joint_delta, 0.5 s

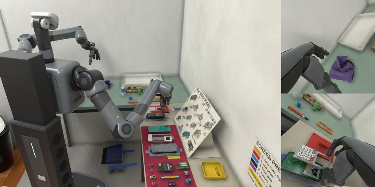R joints -16 35 31 117 57 -81 -22, 414 -504 59, -1 0 -100, 98 22 -1, 19, tips 17 21 109, 26 69 109, 6 45 63, -13 42 57. L joints 91 62 -72 96 -107 74 -123, 600 78 268, 0 0 -100, -100 0 0, 96, tips 17 13 122, 29 -106 123, 6 -107 125, -18 -107 121. Torso joints 575. Base. Camera -794 -786 792, 84 30 -45, 33 -94 -2

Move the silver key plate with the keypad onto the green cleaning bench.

R702576387281474538507485t502521491i498479489m500500500r500499501 L500500500499500500500500 B500500500
